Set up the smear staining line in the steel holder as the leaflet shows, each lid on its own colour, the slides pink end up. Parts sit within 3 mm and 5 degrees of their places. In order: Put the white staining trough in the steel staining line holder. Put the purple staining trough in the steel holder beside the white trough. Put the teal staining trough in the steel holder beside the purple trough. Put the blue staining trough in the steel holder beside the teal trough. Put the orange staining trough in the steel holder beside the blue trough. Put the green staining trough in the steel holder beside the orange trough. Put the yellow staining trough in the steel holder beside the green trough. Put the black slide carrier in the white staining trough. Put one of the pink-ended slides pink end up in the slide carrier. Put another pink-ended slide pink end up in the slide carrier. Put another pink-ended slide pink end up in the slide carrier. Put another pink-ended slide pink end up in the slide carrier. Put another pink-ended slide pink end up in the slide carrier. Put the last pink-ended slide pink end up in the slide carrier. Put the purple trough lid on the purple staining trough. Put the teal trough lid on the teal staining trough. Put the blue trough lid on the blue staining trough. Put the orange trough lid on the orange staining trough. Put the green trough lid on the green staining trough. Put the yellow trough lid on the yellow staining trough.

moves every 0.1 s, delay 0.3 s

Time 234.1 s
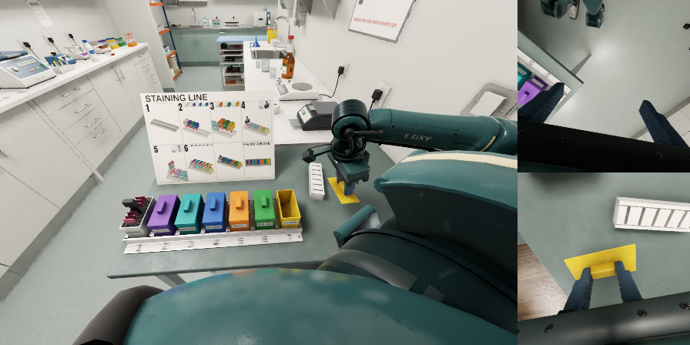C545 R559593327531595504488500599033e613540302 L410551249501600500418500443110e388498178 E466545

R453492489e449490541
R459496490500502500500e455492532
R466501491500502501500e461494522
R477507494e474497513
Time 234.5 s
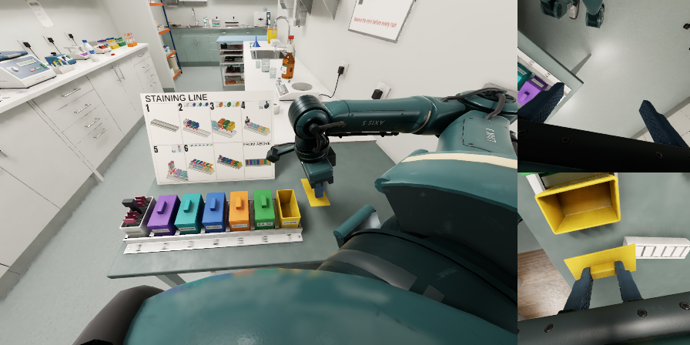C545 R537589322531595503491500600033e595538324 L410551249500600500418500443110e388498178 E466545

R488509497e485502506
R496507499
hold
hold
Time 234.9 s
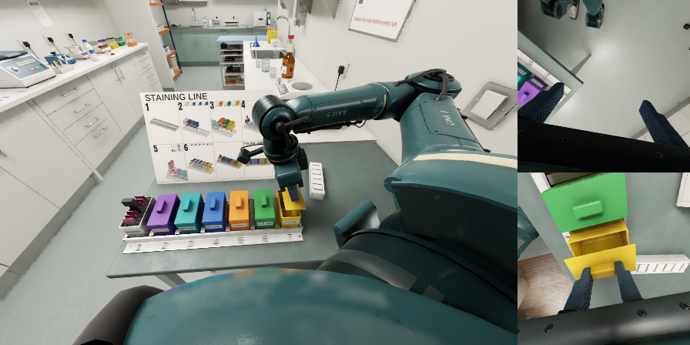C545 R523588319531595502494500600033e579534335 L410551249501600500418500443110e388498178 E466545

hold
R500504500
R501508501501500499500
R501510501
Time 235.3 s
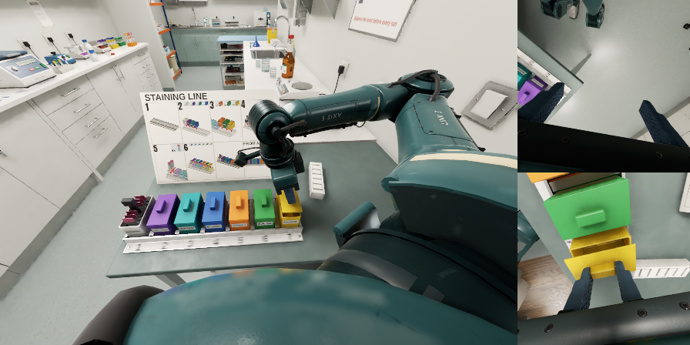C545 R522590319531595502494500600033e578535335 L410550249501600500418500443110e388498178 E466545

R501509501
R501509501
R500509500
hold
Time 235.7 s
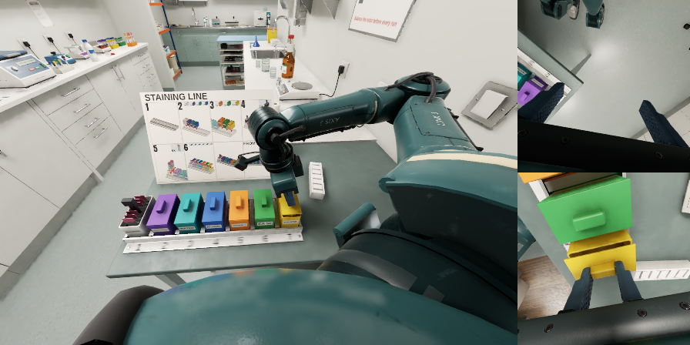C545 R522593319532595503494499600033e577536336 L410550249501600500418500443110e388498178 E466545

hold
R500501500
hold
R500501500500500500519
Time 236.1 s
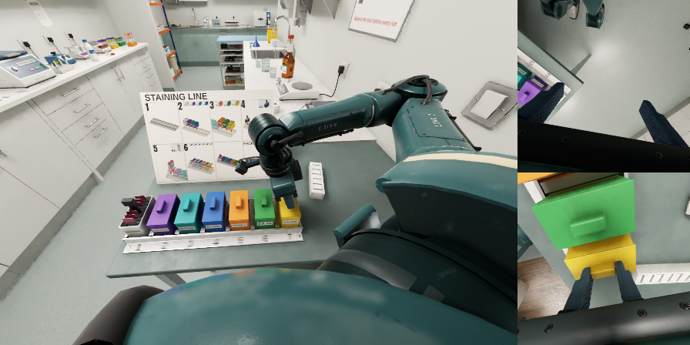C545 R522596319532595503494499600033e577537336 L410550249501600500418500443110e388498178 E466545

hold
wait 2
R500497500
R500487500
R501474500
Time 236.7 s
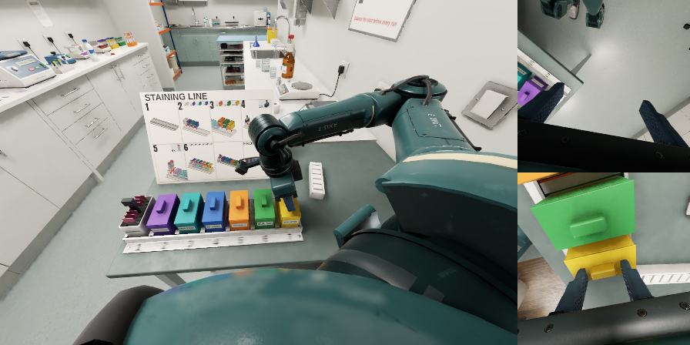C545 R522596319532595503494499600052e577537336 L410550249501600500418500443110e388498178 E466545

R502461501
R505454503
R512456508e514482491
R520463513e522483486
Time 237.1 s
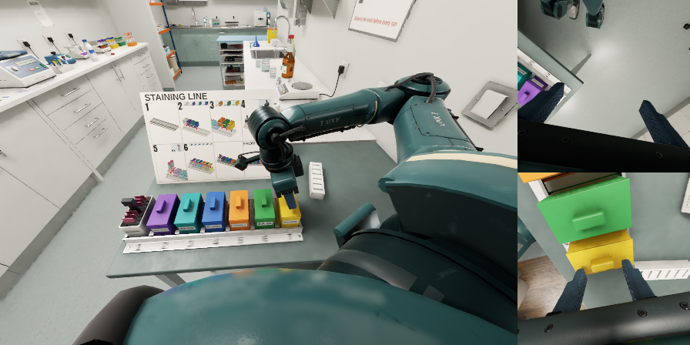C545 R523591319531595503494499600052e578535335 L410550249501600500418500443110e388498178 E466545

R523472514e525487484
R523480514e524490483
R518486512e519489485
R513490508e513490488
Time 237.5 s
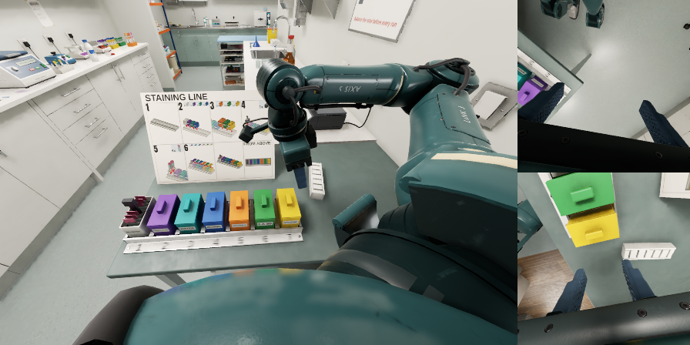C545 R527574322531595503494499600052e583529332 L410551250501600500418500443110e388498178 E466545

R507494504
hold
hold
hold
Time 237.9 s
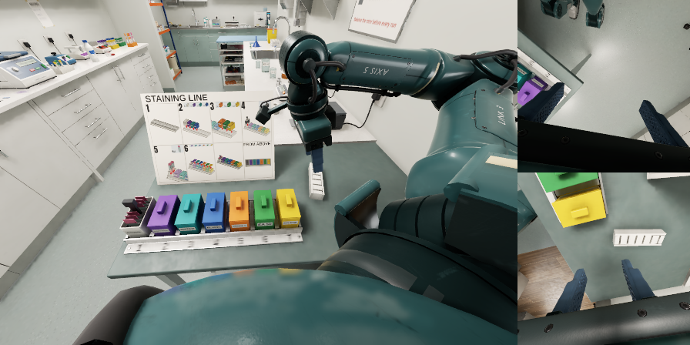C545 R535567327531595502493500600052e591525325 L410551249501600500418500443110e388498178 E466545

hold
hold
hold
hold
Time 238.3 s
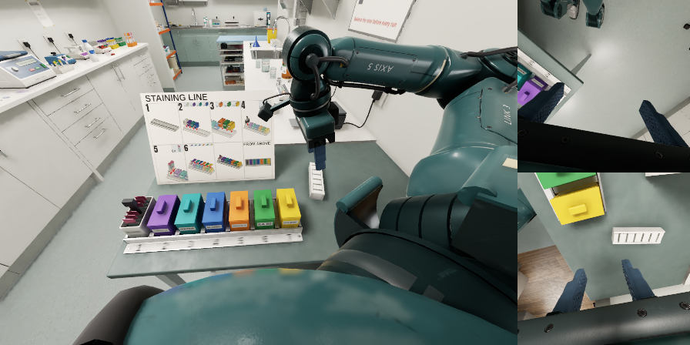C545 R535567327531595502494500600052e592525325 L410551249501600500418500443110e388498178 E466545

hold
hold
hold
hold
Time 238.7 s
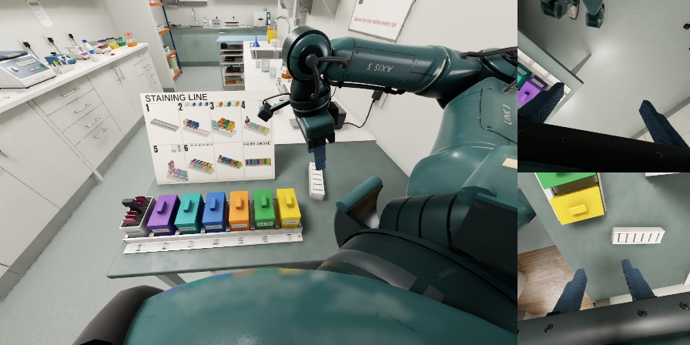C545 R535567327531595502494500600052e592525325 L410551249501600500418500443110e388498178 E466545

done
